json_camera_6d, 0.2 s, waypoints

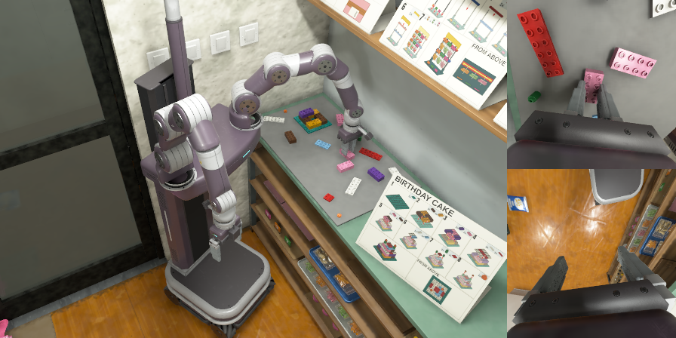R -85 249 1551, 2 71 70, 61 -56 56, 94. L 397 -79 2022, 2 71 71, -85 39 -36, 25. Base. Camera 2231, -2 -71 -70
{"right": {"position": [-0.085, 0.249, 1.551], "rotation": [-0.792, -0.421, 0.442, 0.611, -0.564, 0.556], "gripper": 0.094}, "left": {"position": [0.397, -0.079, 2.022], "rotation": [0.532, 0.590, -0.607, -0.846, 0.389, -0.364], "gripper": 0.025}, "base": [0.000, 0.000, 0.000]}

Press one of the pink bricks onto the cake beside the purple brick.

{"right": {"position": [-0.085, 0.249, 1.551], "rotation": [-0.792, -0.421, 0.443, 0.611, -0.564, 0.556], "gripper": 0.094}, "left": {"position": [0.397, -0.078, 2.024], "rotation": [0.532, 0.591, -0.607, -0.846, 0.388, -0.365], "gripper": 0.014}, "base": [0.000, 0.000, 0.000]}
